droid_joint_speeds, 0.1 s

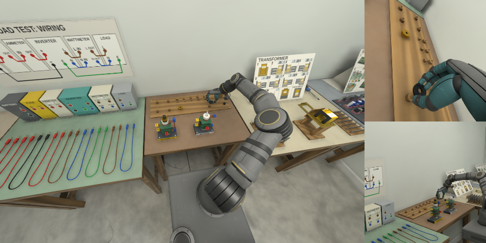R joints -119 -57 -119 71 -16 55 -62, 569 -147 63, 0 0 -100, 71 70 0, 21, tips 13 23 104, 20 57 105, 5 56 104. Torso joints 476. Base. Head -10 52. Camera 14 145 614, 61 -11 -79, -17 -99 0

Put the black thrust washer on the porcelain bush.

[0.79, 1.03, 0.34, 1.18, 0.43, -0.64, 0.67, 0.93, 0.000, 0.000, 0.000, 0.000, 0.000, 0.000, 0.000, 0.000, 0.000, 0.000, 0.000, 0.000, 0.00, 0.00, 0.00]
